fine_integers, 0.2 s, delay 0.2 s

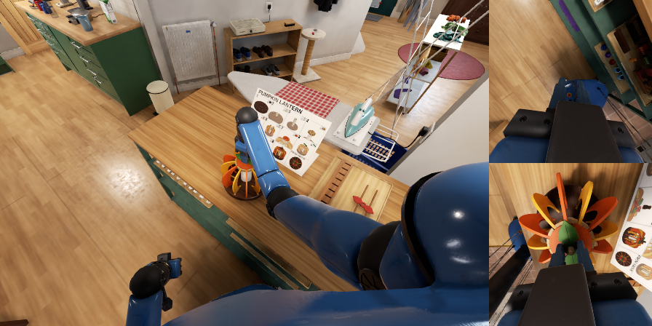R 625 -194 1049, 0 0 -100, 68 -73 0, 26. L 322 173 948, 37 -7 -93, -18 -98 0, 22. Base. Camera 101 -22 1741, 57 -18 -80, -30 -95 0
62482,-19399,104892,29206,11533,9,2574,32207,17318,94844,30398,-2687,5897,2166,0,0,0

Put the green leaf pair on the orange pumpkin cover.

62536,-19404,104773,29198,11532,46,4874,32194,17327,94869,30399,-2687,5899,2165,15,0,5
